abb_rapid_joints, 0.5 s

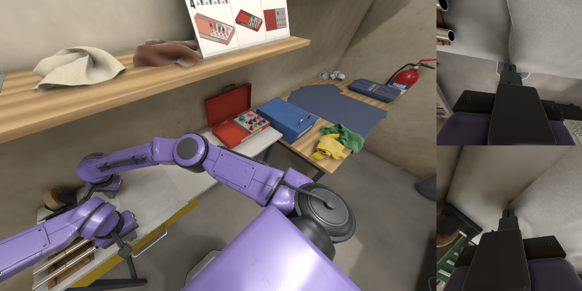R joints 91 -14 65 44 -51 -68 107, 588 145 28, 15 22 -96, -53 -80 -27, 2. L joints 109 41 58 125 69 78 -122, 380 122 36, 0 0 -100, 0 -100 0, 2. Torso joints 732. Base. Head -38 48. Camera 112 -48 617, 53 -41 -74, -62 -79 0
T_ROB_R: MoveAbsJ [91.4,-14.1,64.9,43.5,-50.9,-68.2,106.6], vmax, fine, tool0;
T_ROB_R: g_MoveTo 1.7;
T_ROB_L: MoveAbsJ [109.3,40.9,57.5,125.3,68.9,78.0,-121.9], vmax, fine, tool0;
T_ROB_L: g_MoveTo 2.4;
Set_torso [732.4];
Set_base [0.0,0.0,0.0];
Set_head [-38.1,48.0];

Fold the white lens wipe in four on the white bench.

T_ROB_R: MoveAbsJ [94.4,-4.3,71.1,51.8,-48.7,-76.0,89.6], vmax, fine, tool0;
T_ROB_R: g_MoveTo 0.0;
T_ROB_L: MoveAbsJ [110.8,33.1,62.5,121.6,73.7,82.5,-120.0], vmax, fine, tool0;
T_ROB_L: g_MoveTo 0.0;
Set_base [-0.1,0.0,0.0];
